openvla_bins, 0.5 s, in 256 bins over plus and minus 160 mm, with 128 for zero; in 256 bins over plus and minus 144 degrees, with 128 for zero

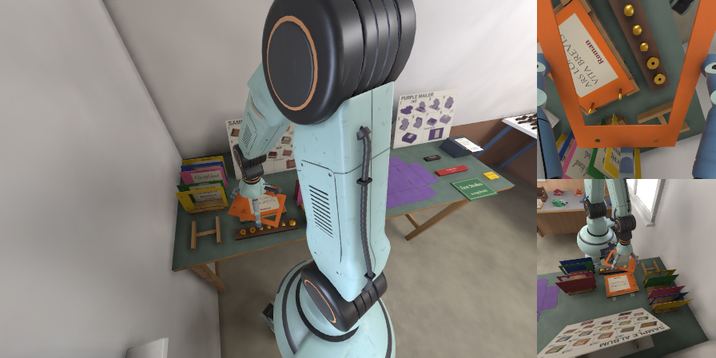R -56 94 686, -1 65 76, -72 52 -46, 142, tips 0 -89 143, 76 45 143, -75 44 144. Base. Head -43 50. Camera 731, 0 -65 -76

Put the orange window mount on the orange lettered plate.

159 117 208 128 113 110 255 128 128 128 128 128 128 128 128 128 128 128 128 128 128
